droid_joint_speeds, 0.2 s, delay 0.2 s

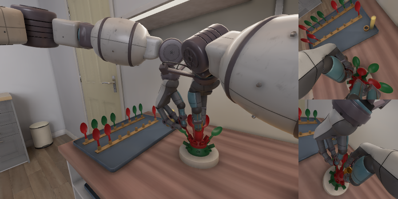R joints 95 25 -64 101 44 -81 44, 784 56 130, 1 0 -100, 93 37 1, 18, tips 21 38 153, 33 76 154, 8 76 154. L joints 131 36 -112 93 96 -80 153, 780 121 111, 8 -51 -85, 11 -85 52, 0, tips 22 -49 152, 34 -63 155, 9 -64 152. Torso joints 414. Base. Camera 348 -146 323, 70 68 -23, 68 -73 -7

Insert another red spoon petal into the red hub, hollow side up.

[0.00, 0.00, 0.00, 0.00, 0.00, 0.00, 0.00, 0.81, 0.002, -0.014, 0.002, 0.001, 0.014, 0.000, -0.001, 0.013, 0.000, 0.00, 0.01, 0.00, 0.01, 0.00, 0.00, 0.00, 1.00, -0.001, 0.014, -0.001, 0.001, -0.014, 0.001, 0.000, -0.012, 0.001, 0.001, 0.000, 0.000, 0.00]
